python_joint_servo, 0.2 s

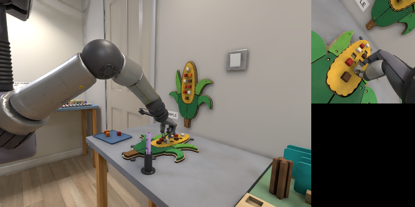R joints 138 35 25 96 -83 -32 53, 590 -192 36, 0 1 -100, 100 -2 0, 5, tips 13 26 104, 13 50 105, 6 38 53, -9 36 48. Torso joints 607. Base. Camera 99 -676 286, 65 75 -13, 76 -65 2
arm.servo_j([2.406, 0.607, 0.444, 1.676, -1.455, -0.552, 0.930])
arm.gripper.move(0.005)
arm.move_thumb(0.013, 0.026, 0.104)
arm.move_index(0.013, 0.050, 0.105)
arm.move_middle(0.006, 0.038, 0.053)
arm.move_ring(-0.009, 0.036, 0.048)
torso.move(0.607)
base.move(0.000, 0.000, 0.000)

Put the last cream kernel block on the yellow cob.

arm.servo_j([2.396, 0.599, 0.434, 1.679, -1.474, -0.535, 0.954])
arm.gripper.move(0.000)
arm.move_thumb(0.014, 0.040, 0.099)
arm.move_index(0.015, 0.037, 0.100)
arm.move_middle(0.005, 0.038, 0.053)
